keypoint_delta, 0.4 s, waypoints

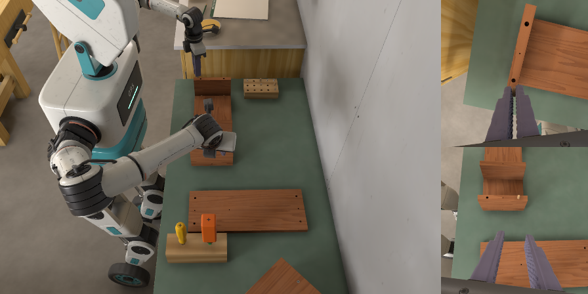R -22 897 700, 7 89 45, 99 -1 -14, 34. L -107 1038 1227, 1 100 0, 37 0 -93, 6. Base. Camera 1180, -1 78 62, 100 1 0

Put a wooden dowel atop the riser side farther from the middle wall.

R500500500 L508504503498500506502500495 B500500500
